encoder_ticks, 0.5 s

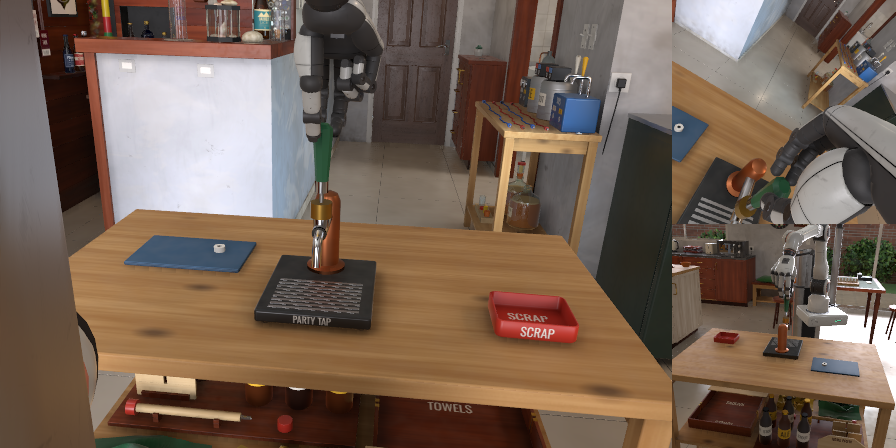R joints 41 4 97 -4 51 -28, 540 -360 292, -1 1 -100, 86 -52 -1, 24, tips 29 44 175, 34 90 177, 7 90 176, -13 60 79, -32 60 72. Torso joints 454. Camera -264 -118 443, 89 -30 -34, -31 -95 3
2517,2092,3153,2001,2625,1730,24,29,44,175,34,90,177,7,90,176,-13,60,79,-32,60,72,454

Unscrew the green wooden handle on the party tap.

2407,2092,3154,1590,2702,2362,19,29,50,174,34,91,177,7,90,176,-15,60,79,-31,60,72,454
